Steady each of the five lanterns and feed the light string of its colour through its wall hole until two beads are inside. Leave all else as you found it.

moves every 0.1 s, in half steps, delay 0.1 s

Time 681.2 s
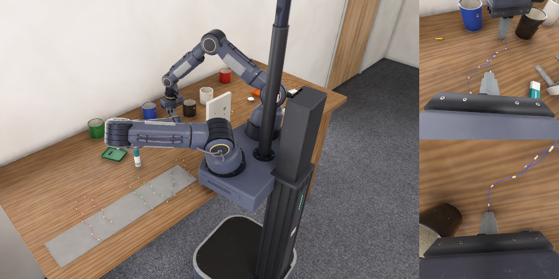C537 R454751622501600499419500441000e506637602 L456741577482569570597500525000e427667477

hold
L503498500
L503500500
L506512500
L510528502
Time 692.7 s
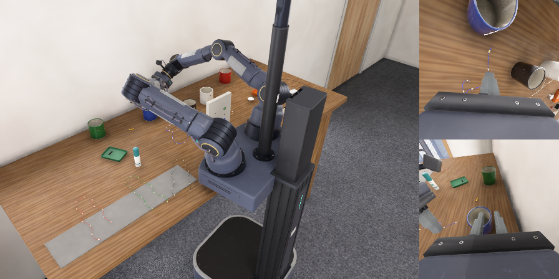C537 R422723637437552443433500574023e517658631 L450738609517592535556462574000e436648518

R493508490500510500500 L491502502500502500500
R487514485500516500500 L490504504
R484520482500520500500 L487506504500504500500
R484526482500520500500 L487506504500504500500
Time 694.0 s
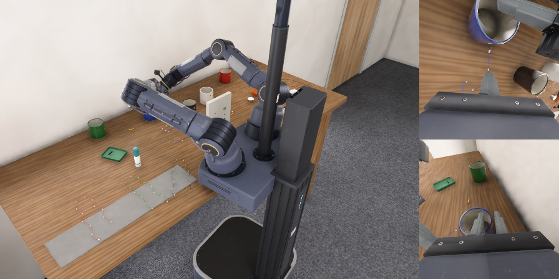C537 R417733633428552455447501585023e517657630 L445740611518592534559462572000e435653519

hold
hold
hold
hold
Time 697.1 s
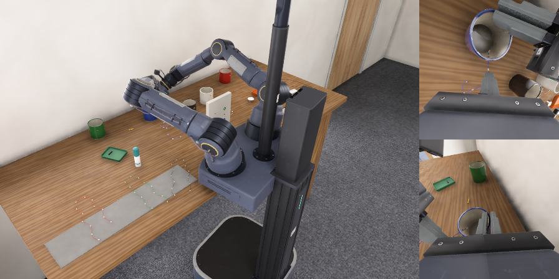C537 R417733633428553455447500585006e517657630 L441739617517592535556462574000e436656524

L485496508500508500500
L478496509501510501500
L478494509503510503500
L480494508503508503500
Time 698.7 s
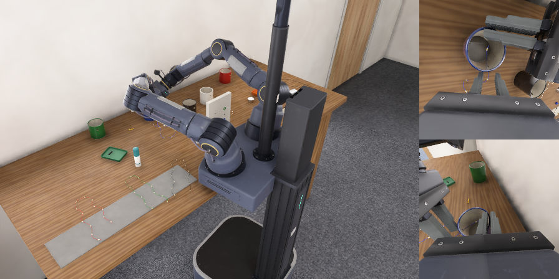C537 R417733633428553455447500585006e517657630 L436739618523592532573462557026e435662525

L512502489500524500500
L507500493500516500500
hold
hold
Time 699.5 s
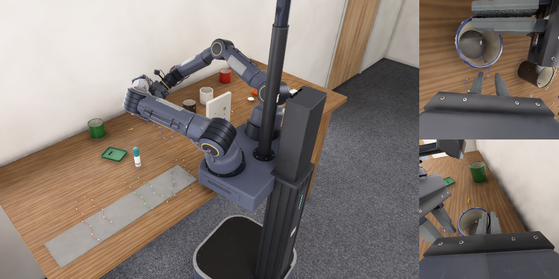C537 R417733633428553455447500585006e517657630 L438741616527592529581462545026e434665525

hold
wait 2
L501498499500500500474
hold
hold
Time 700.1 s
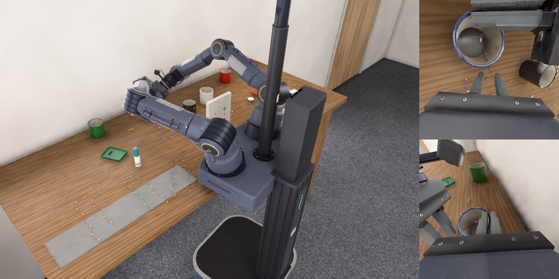C537 R417733633428553455447500585006e517657630 L439742616527592529581462546026e434665524

hold
hold
hold
hold
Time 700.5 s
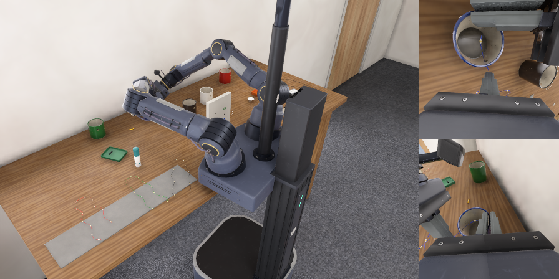C537 R417733633428553455447500585006e517657630 L439742616527592529581462546000e434665524

hold
hold
L499494499
L497492500
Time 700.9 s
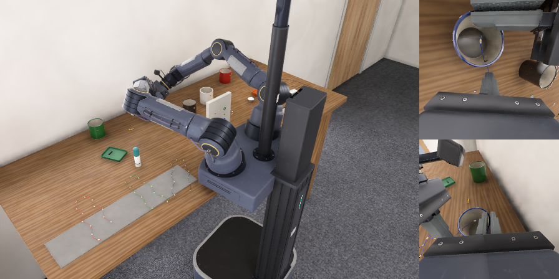C537 R417733633428553455447500585006e517657630 L439742616527592529581462546000e434665524

L497492503
L497492503
L497484503
L497480503
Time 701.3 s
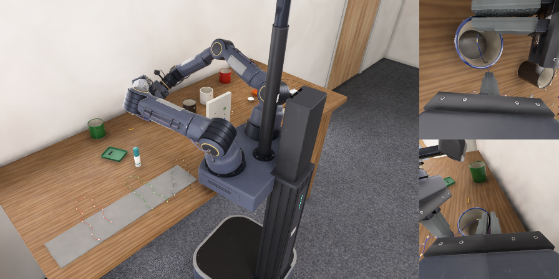C537 R417733633428553455447500585006e517657630 L438741617527592528581462546000e434665525

L497480503
L496486504
L494492505
L494502505
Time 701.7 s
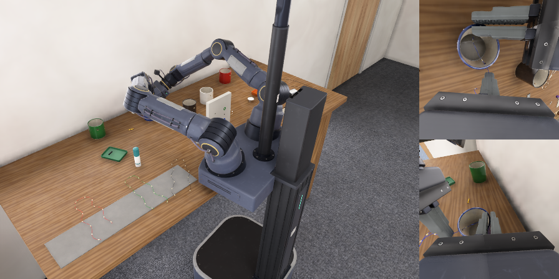C537 R417733633428553455447500585006e517657630 L437737618527592529581462546000e434664525

L494510505
L494512505
hold
hold
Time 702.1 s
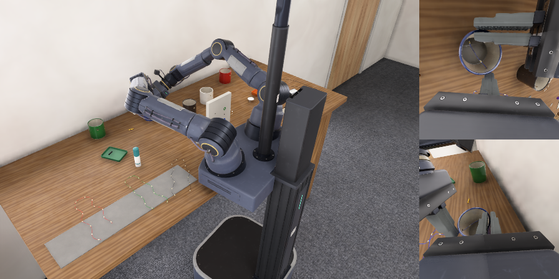C537 R417733633428553455447500585006e517657630 L435739619527592529581462546000e435666527

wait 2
R501498499500500500510
R500498500500500500509
hold
L501500499500500500526
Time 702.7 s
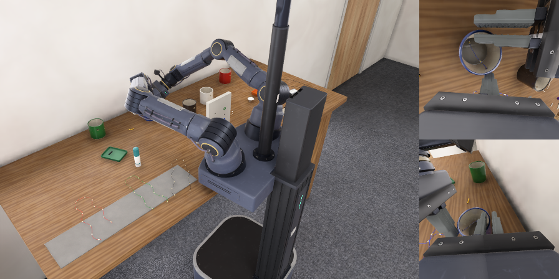C537 R416733633428553455447500585016e517657630 L435739619527592529581462546000e435666527

R507492502
R513486505
R519478509
R525472513500500500504 L502496496
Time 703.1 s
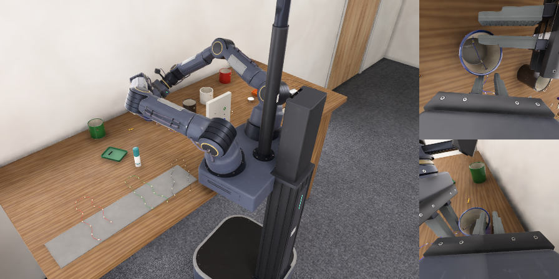C537 R418732634428553455447500585015e518656631 L435739619527592529581462546026e435666527

R525462513 L500484492
R522454510500500500508 L498470486
R517454506 L500452479
R513460502500498500503 L501442477
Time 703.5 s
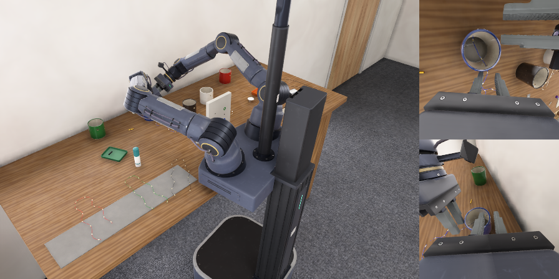C537 R422724636428553455448500585023e522650631 L435735617527592529581462546026e434664526

R508470500 L501446480
R507480502500500500500 L502462485
L503480492
R503494497
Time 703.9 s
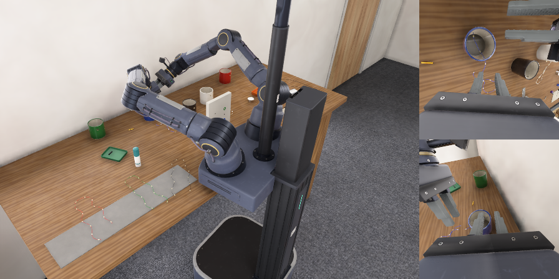C537 R424719637428553455447500585024e524646631 L435726614527592529581462546026e434658521

L501498499
hold
R501498499
L497500497500498503500
L487500498499498511500
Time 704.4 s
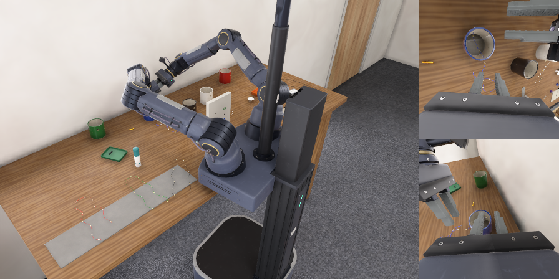C537 R424718637428553455447500585024e524645631 L435726614527592529581462546026e434657521

L476498497500496521500
L462494497503496530500
L448486496505494541500
L438476497509496549500
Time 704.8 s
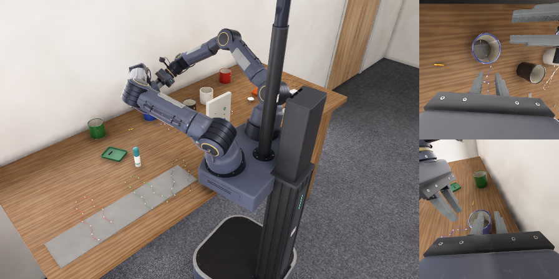C537 R424718637428553455447500585024e524645631 L430726614513595529584473547026e435653520

L431462498513498556500
L431448498517502560500
L439434498521510562500
L451424493524516556500e537428469
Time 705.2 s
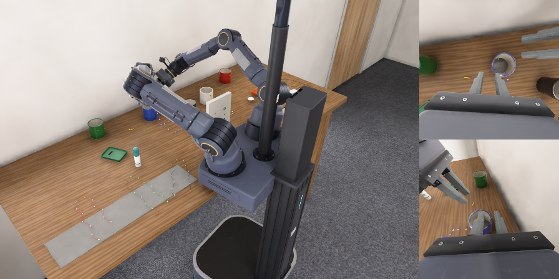C537 R424718637428553455447501585024e524645631 L418720613482592536588498548026e440641517

L461418484526522552500e543424461
L472422466523526544500e545426451
L477436439520528531500e544432438
L479454408515524516500e546438429
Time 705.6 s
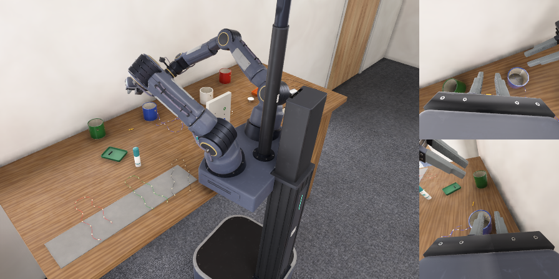C537 R424718637428553455447501585024e524645631 L407703610454568557588529537026e449625509

L479472381510518505500e546446426
L484486363505512493500
L490498347502506485500e552460429
L506504352502502479500e546472431
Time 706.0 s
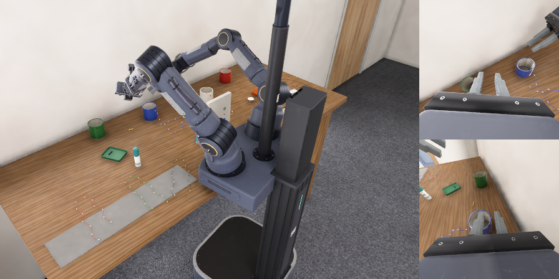C537 R424718637428553455447501585024e524645631 L402696587459561568591531527026e459612493

L517512352498498474500e547474441
L530510370498498474500e549476456
L538510384498496474500
L539508406500496476500
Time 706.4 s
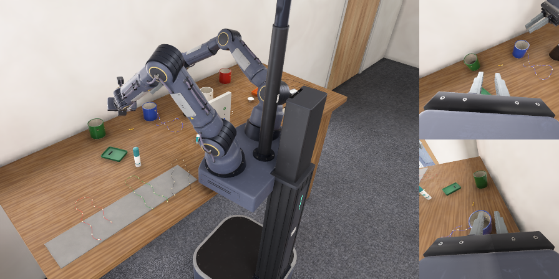C537 R424718637428553455447500585024e524645631 L405697560468566568595517527026e470607480

L533506427498496480500
L527504449499498484500
L515502472
L506500489500500497500
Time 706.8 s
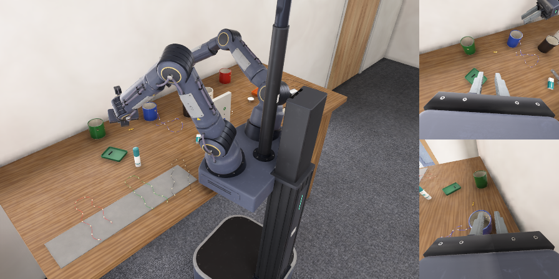C537 R424718637428553455447500585024e524646631 L413699541478570568595501530026e477604474

hold
hold
hold
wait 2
L503498500
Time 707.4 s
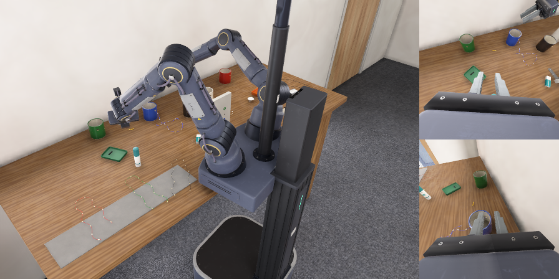C537 R424718637428553455447500585024e524646631 L413699540479571568595500530026e478604474

L504498502
hold
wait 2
R505500482503494497500
R510502461505488493500 L501498499500500500497
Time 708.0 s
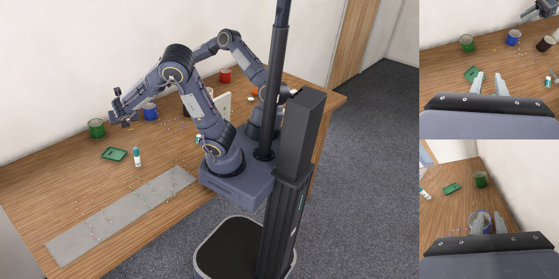C537 R424718637428553455447500585024e524646631 L413699540479571568595500530026e478604474

R517502433509478489500
R524502411513470485496
R529502390518464481500
R531504377522460480493
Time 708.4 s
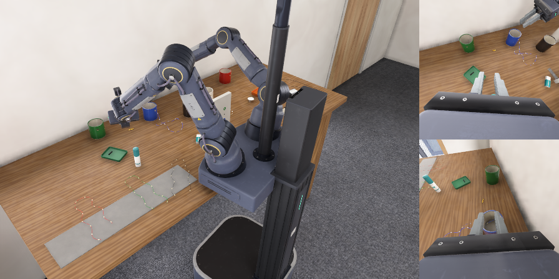C537 R427719625439560449436500577024e522641626 L413699540479571568595500530023e478604474

R533502376524458481500
R534502377525458483500
R533502378526458484500
R531502383528458486500
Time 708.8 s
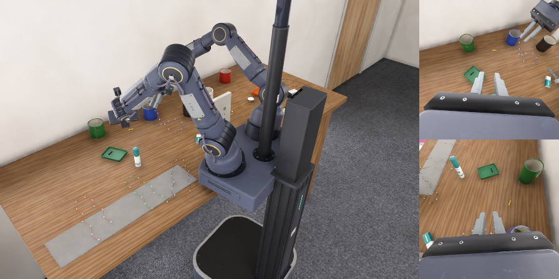C537 R433720599464576446416499554017e517631612 L413699540479571568595500530023e478604474

R530502378527458489500
R531502383529460490500
R533504381529458493500
R530504387530458494500
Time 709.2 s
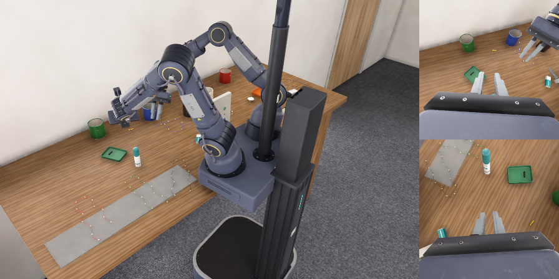C537 R439721574486588455404498526017e512625593 L413699540479571568595500530023e478604474

R530506381530458497500
R528506385530458500500
R527512387530458500500
R524518392530460503500
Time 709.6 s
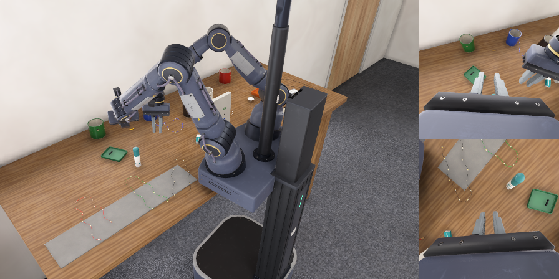C537 R444722552498596471400498500017e510622572 L413699540479571568595500530023e478604474

R520526403527464506500
R518530416522466507500
R513526443515476505500
R509518462511484503500
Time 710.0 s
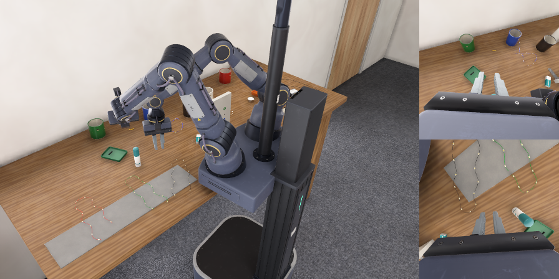C537 R449728529501600493405499469017e510625552 L413699540479571568595500530023e478604474

R505508482
hold
R503500500
hold
hold
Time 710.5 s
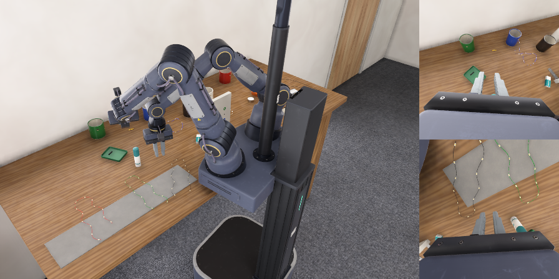C537 R449730524500600498407500462017e510627546 L413699540479571568595500530023e478604474

hold
hold
R503498503
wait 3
B499500500
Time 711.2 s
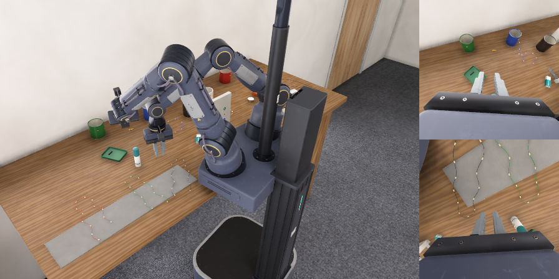C537 R449730524500600498407499462017e510627547 L413699540479571568595500530023e478604474

B492501496
B478502490
B462503482
B450505477
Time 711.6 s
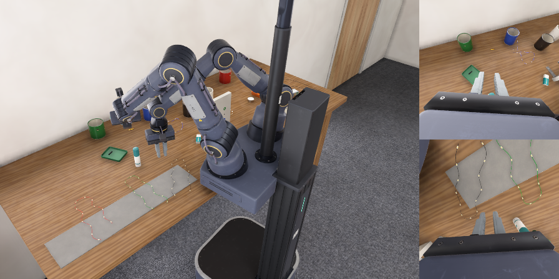C537 R453731522500600498407500464017e513627544 L417699539480571568596500528023e480604472

B443506473
B442506473
L498502504 B444506474
B450505476
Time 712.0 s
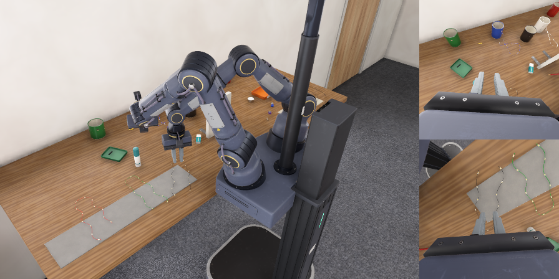C537 R471730513500600498404499471017e531626531 L436699532485571569598500521023e493604462

B463504482
B478502489
hold
hold
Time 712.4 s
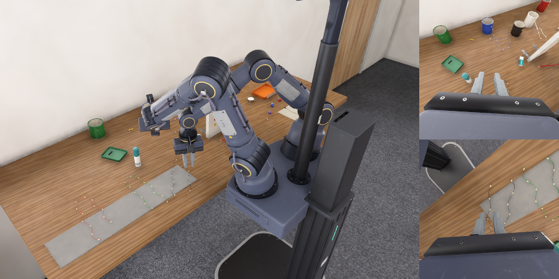C537 R481730507500600499403499475017e543627521 L447698527488570570599500516023e501604454

hold
hold
hold
hold
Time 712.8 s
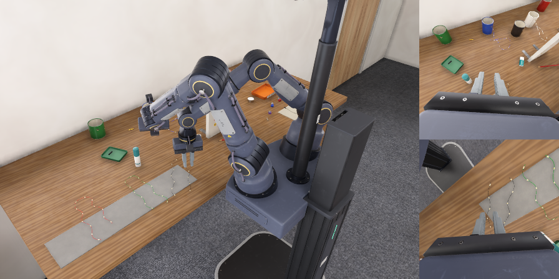C537 R480730508500600498403499475017e544627521 L447699528489571570599500516023e501604454

hold
R503498500
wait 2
R512502489
R524508478
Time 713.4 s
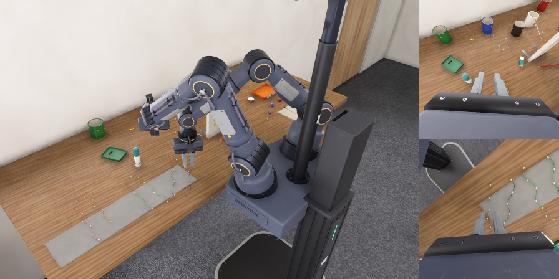C537 R480730507500600498403499475017e544627521 L447699528489571570599500516023e501604454

R539518462
R543528458500502500500
R518542481
R485554516501502499500
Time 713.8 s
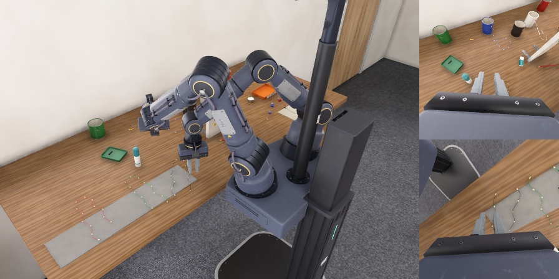C537 R487734501500600498403499476017e546626517 L447699528489571570599500516023e501604454

R463554539
R461546541500502500500
R476534524
R492528510
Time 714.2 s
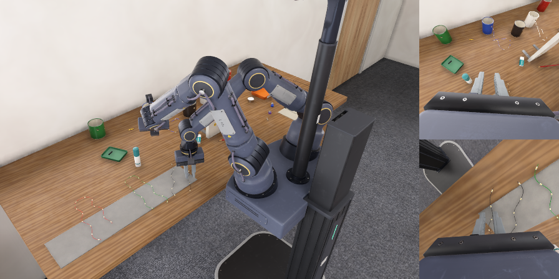C537 R481745506501600499403500477017e538634519 L446699528489571570599500516023e501604454

R503516500
R503506500
hold
hold
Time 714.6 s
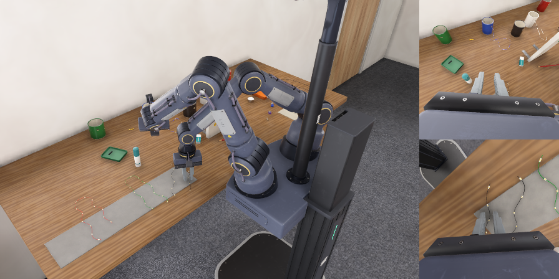C537 R480749507500600499403500477017e536637519 L447699528489571570599500516023e501604454

hold
R503502497
R503506497
R504508499
R503508500
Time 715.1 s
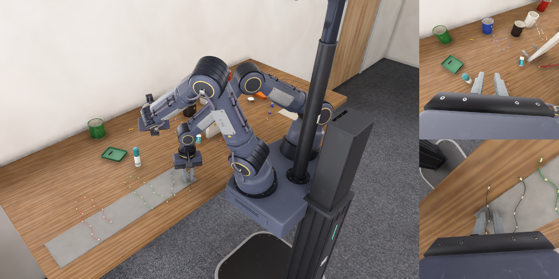C537 R480750507500600499403500477017e536638519 L447699528489571570599500516023e501604454

R503508500
R503498500
hold
hold
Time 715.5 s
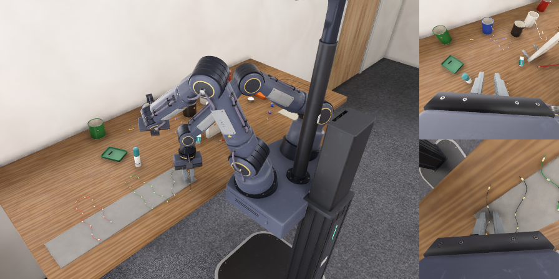C537 R480751507500600499403500477017e536638519 L447699528489571570599500516023e501604454

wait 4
R503500500
R501502501500500500483
hold
hold
hold
R503502500
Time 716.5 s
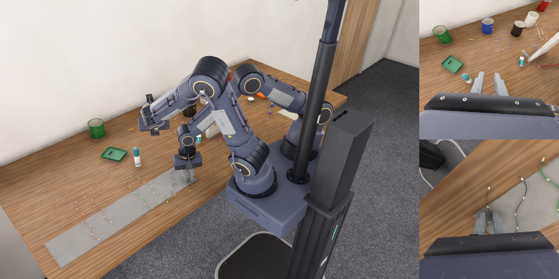C537 R480751507500600499403500477012e536638519 L447699528489571570599500516023e501604454

hold
hold
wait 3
R503482500 L501484501500502500500
R503460500 L500464503500506500500
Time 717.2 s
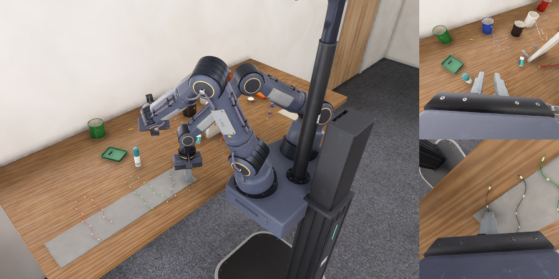C537 R480751507500600499403500477000e536638519 L447699528489571570599500516023e501604454

R501426499 L497440506501510501500
R504402499 L495422507501514501500
R504378502500504500500 L491400508501518501500
R507370507500512497500 L490388509501520499500
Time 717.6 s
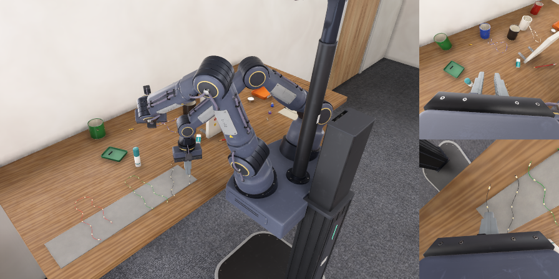C537 R480737507500600499403500477000e541631520 L445688529493570571600500510023e505603452

R508364515499526496500 L487382515501522499500
R510366520499540493500 L483386520503524500500
R514368525498550491500 L476392536503524500500
R516370529498554489500 L472404550503522500500
